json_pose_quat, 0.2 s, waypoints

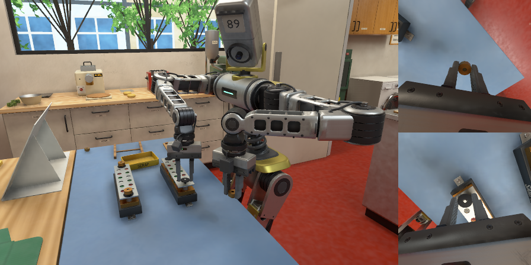R 358 149 90, 4 9 -100, 92 -38 0, 30. L 286 340 120, 0 0 -100, -47 88 0, 25. Base. Camera 629 908 513, -37 -87 -31, -92 40 -1
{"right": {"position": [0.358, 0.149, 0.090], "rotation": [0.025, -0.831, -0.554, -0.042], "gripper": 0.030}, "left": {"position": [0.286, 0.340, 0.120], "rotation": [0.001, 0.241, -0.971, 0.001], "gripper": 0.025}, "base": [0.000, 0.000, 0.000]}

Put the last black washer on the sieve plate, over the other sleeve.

{"right": {"position": [0.358, 0.149, 0.084], "gripper": 0.023}, "left": {"gripper": 0.000}}
